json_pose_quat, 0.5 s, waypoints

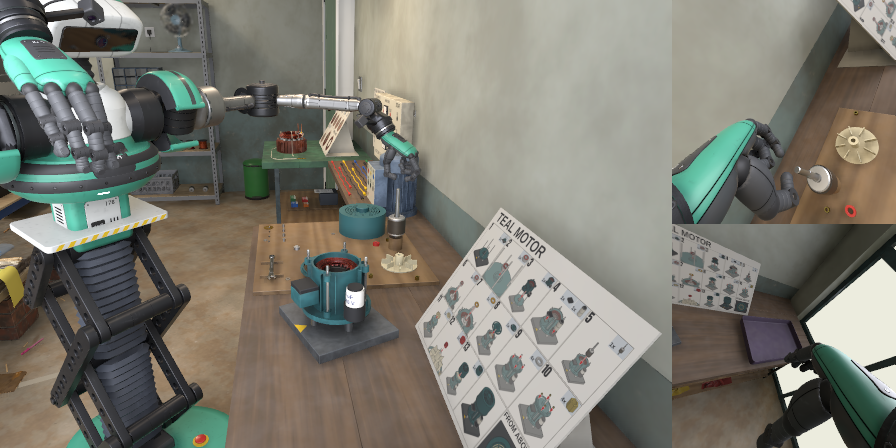R 461 -212 424, 0 0 -100, 100 0 0, 96, tips 15 -12 123, 21 106 124, 4 106 125, -13 107 122, -28 104 102. L 457 616 209, 0 0 -100, -99 -15 0, 12, tips 17 -28 106, 18 -65 108, 6 -44 74, -10 -40 66, -22 -39 60. Base. Camera 1041 -469 539, -56 75 -35, 80 60 0
{"right": {"position": [0.461, -0.212, 0.424], "rotation": [0.001, -0.708, -0.707, 0.001], "gripper": 0.096, "thumb": [0.015, -0.012, 0.123], "index": [0.021, 0.106, 0.124], "middle": [0.004, 0.106, 0.125], "ring": [-0.013, 0.107, 0.122], "little": [-0.028, 0.104, 0.102]}, "left": {"position": [0.457, 0.616, 0.209], "rotation": [0.001, 0.759, -0.651, 0.002], "gripper": 0.012, "thumb": [0.017, -0.028, 0.106], "index": [0.018, -0.065, 0.108], "middle": [0.006, -0.044, 0.074], "ring": [-0.010, -0.040, 0.066], "little": [-0.022, -0.039, 0.060]}, "base": [0.000, 0.000, 0.000]}

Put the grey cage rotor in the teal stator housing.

{"left": {"position": [0.456, 0.608, 0.158], "rotation": [0.005, 0.759, -0.651, 0.002], "gripper": 0.011, "index": [0.018, -0.066, 0.108], "middle": [0.006, -0.044, 0.075], "ring": [-0.009, -0.040, 0.066], "little": [-0.021, -0.039, 0.060]}}
